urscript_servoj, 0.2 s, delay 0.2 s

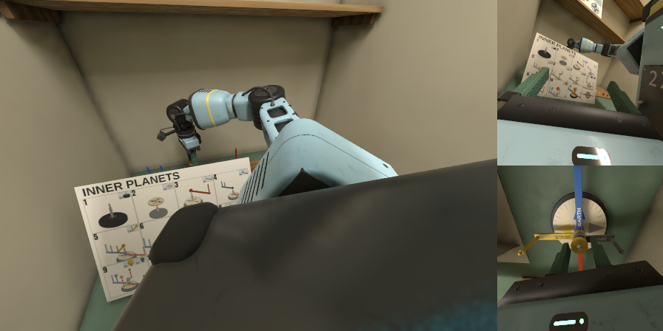R joints -39 103 51 74 -81 80 -50, 449 -633 128, -2 -1 -100, 70 -71 0, 39. L joints 3 -2 -11 132 -85 69 -63, 289 -2 181, 15 -94 29, -98 -10 18, 110. Torso joints 426. Base. Head -80 37. Camera 119 -86 550, 14 -79 -60, -98 -18 0
servoj([-0.6807, 1.7984, 0.8983, 1.2897, -1.4218, 1.4033, -0.8783]) # right
rq_move(165) # right
servoj([0.0485, -0.0365, -0.1864, 2.2995, -1.4866, 1.2107, -1.1057]) # left
rq_move(0) # left
set_torso([0.426])
set_base([0.000, 0.000, 0.0000])
set_head([-1.3899, 0.6373])

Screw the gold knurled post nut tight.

servoj([-0.7129, 1.7912, 0.9409, 1.2923, -1.4366, 1.4119, -1.7800]) # right
servoj([0.0463, -0.0365, -0.1861, 2.2967, -1.4854, 1.2114, -1.1092]) # left
set_torso([0.427])
set_base([0.000, 0.000, -0.0002])
